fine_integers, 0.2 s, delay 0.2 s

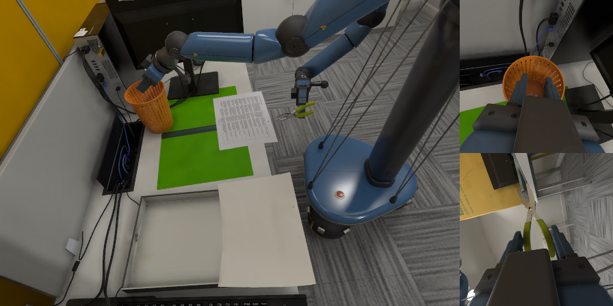R 308 51 743, 7 100 -2, -6 -1 -100, 60. L 852 162 945, 76 -10 -65, -13 -99 0, 36. Base. Camera 402 849 1436, 18 -62 -76, -98 -14 -11
30829,5068,74273,-15841,981,-64,5986,85209,16171,94536,27966,-1801,12946,3600,0,0,0

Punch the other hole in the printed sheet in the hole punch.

30836,5093,74273,-15832,979,-67,5891,81782,16685,94619,27963,-1800,12948,3600,3,0,-2
